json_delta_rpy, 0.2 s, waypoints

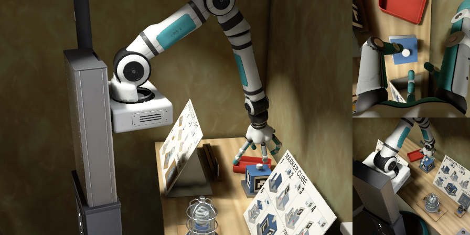R 565 -12 176, 27 24 -93, 35 -93 -13, 65, tips 0 -40 142, 110 -35 132, 24 33 142, -24 33 142, -113 -36 129. Base. Camera -295 -1444 994, 31 87 -38, 94 -34 -2

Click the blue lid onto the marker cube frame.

{"arm": {"position": {"x": -0.5, "y": 0.3, "z": 1.3}, "rotation": {"roll": 4.1, "pitch": 2.0, "yaw": -13.4}, "thumb": {"thumb_x": 0.0, "thumb_y": 0.5, "thumb_z": -0.3}, "index": {"index_x": 3.3, "index_y": -1.0, "index_z": -3.4}, "middle": {"middle_x": -0.1, "middle_y": 0.0, "middle_z": 0.1}, "ring": {"ring_x": 0.1, "ring_y": 0.0, "ring_z": 0.1}, "little": {"little_x": -0.1, "little_y": 0.0, "little_z": -0.1}}, "base": {"forward": 0.1, "left": 0.0, "turn_left": 0.0}}
